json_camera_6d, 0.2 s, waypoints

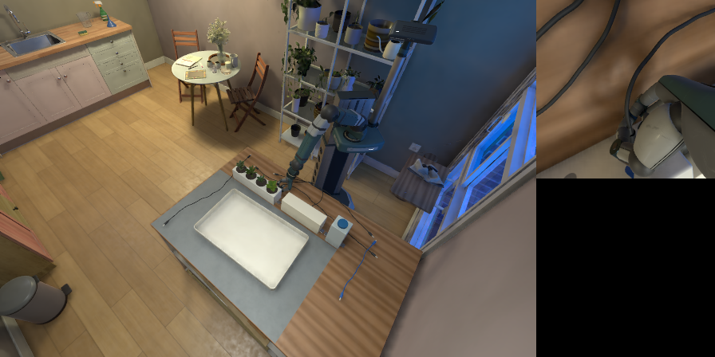R 65 65 1638, -85 33 42, 48 80 35, 0, tips 19 37 105, 20 47 106, 7 44 64. Base. Camera 2159, 2 -63 -77
{"arm": {"position": [0.065, 0.065, 1.638], "rotation": [0.223, -0.497, 0.838, 0.483, 0.803, 0.348], "gripper": 0.000, "thumb": [0.019, 0.037, 0.105], "index": [0.020, 0.047, 0.106], "middle": [0.007, 0.044, 0.064]}, "base": [0.000, 0.000, 0.000]}

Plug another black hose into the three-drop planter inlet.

{"arm": {"position": [0.064, 0.063, 1.636], "rotation": [0.228, -0.497, 0.837, 0.480, 0.806, 0.348], "gripper": 0.008, "thumb": [0.017, 0.028, 0.107], "index": [0.017, 0.067, 0.108], "middle": [0.007, 0.042, 0.072]}, "base": [0.000, 0.000, 0.003]}
